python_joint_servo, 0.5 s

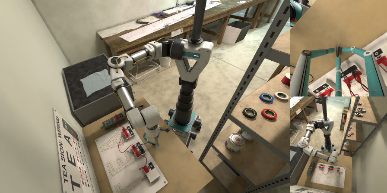R joints 100 24 -109 83 -82 75 -116, 565 -27 44, 0 0 -100, 99 -14 0, 26, tips 0 -19 200, 17 10 200, -17 10 200. Torso joints 320. Base. Camera 860 178 835, -56 -42 -72, -50 86 -11
arm.servo_j([1.752, 0.422, -1.897, 1.447, -1.423, 1.313, -2.019])
arm.gripper.move(0.026)
arm.move_thumb(0.000, -0.019, 0.200)
arm.move_index(0.017, 0.010, 0.200)
arm.move_middle(-0.017, 0.010, 0.200)
torso.move(0.320)
base.move(0.000, 0.000, 0.000)

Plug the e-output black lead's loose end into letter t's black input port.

arm.servo_j([1.759, 0.426, -1.910, 1.454, -1.415, 1.301, -1.457])
arm.gripper.move(0.027)
arm.move_index(0.017, 0.009, 0.200)
arm.move_middle(-0.017, 0.009, 0.200)
